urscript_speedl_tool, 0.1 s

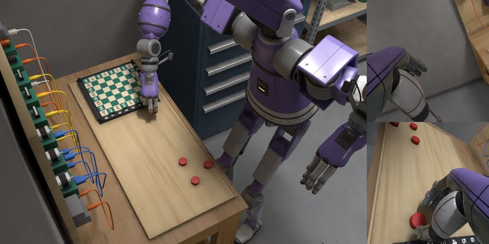R -88 1215 1077, 0 100 -1, 1 -1 -100, 36, tips 15 21 125, 24 72 125, 6 72 126, -10 40 67. L 347 826 538, 0 100 0, 76 0 65, 96, tips 15 12 123, 21 -106 124, 4 -106 125, -13 -107 122. Base. Camera 1260, 2 77 63, 100 -2 0

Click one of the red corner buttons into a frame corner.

speedl(in_tool([-0.001, -0.006, 0.051, 0.00, 0.00, 0.00]), a=5) # right
rq_move(160) # right
set_thumb([0.000, 0.000, 0.000]) # right
set_index([0.000, 0.000, 0.000]) # right
set_middle([0.000, 0.000, 0.000]) # right
set_ring([0.000, 0.000, 0.000]) # right
speedl(in_tool([0.000, 0.000, 0.000, 0.00, 0.00, 0.00]), a=5) # left
rq_move(0) # left
set_thumb([0.000, 0.000, 0.000]) # left
set_index([0.000, 0.000, 0.000]) # left
set_middle([0.000, 0.000, 0.000]) # left
set_ring([0.000, 0.000, 0.000]) # left
set_base([0.000, 0.000, 0.00])
